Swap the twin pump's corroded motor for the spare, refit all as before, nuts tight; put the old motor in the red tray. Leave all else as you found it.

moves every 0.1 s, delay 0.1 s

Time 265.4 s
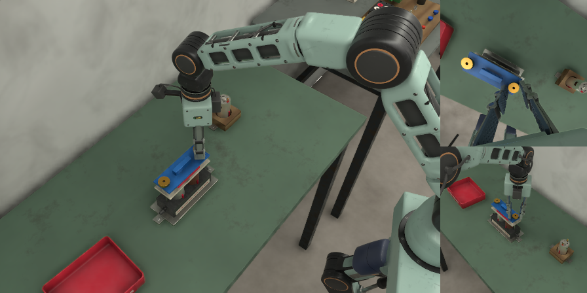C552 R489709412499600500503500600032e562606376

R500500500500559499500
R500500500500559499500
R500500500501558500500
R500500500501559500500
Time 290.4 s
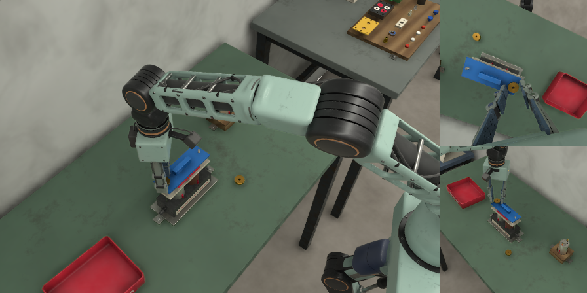C552 R470710388500600500498500400034e546616351

hold
R501500500500500500484
hold
hold
hold
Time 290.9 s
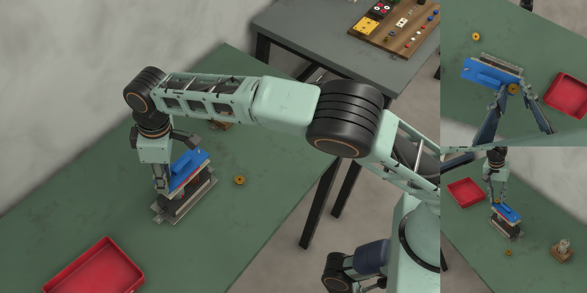C552 R470710388500600500498500400027e546616351

hold
hold
hold
R499500500500500500490
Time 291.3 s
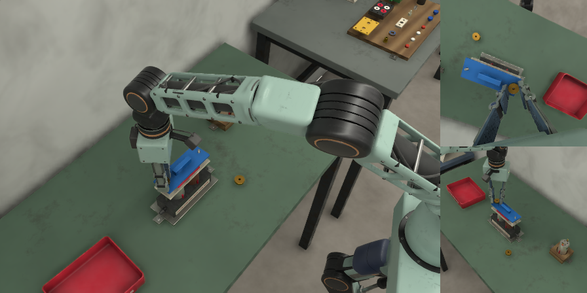C552 R470710388500600500498500400025e546616351

hold
hold
hold
hold
R500500500500476500500
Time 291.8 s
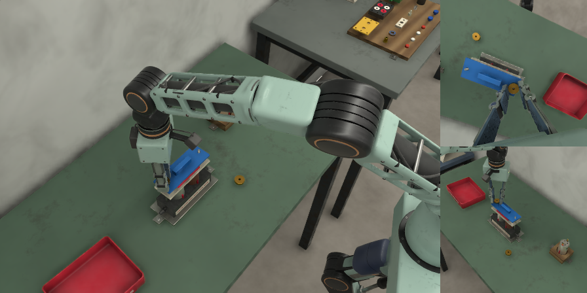C552 R470710388500600500498500400025e546617351

R500500500500451500500
R500500500500441500500
R500500500500441500500
R500500499500441500500
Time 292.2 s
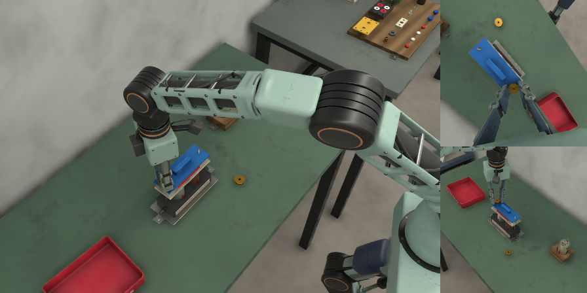C552 R470710388500600500554500416025e547615355

R500500499500441500500
R500500499500440500500
R500500499499440500500
R500500499499441500500
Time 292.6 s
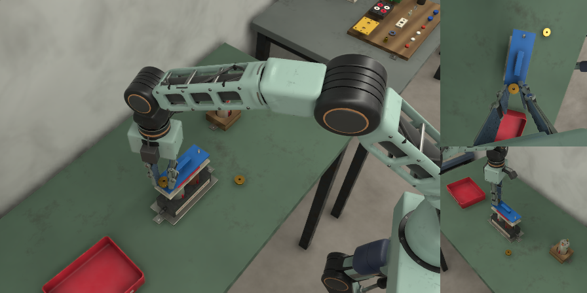C552 R470710388500600500599500489025e549613360

R500500499499440499500
R501500499500441499500
R501500499500441499500
R501500499500441499500
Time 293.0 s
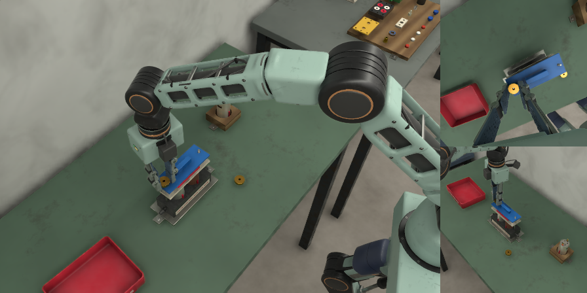C552 R470710388499600500570500571025e551612366

R501500499500440499500
R501500499500440499500
R501500499500441499500
R501500499500441499500
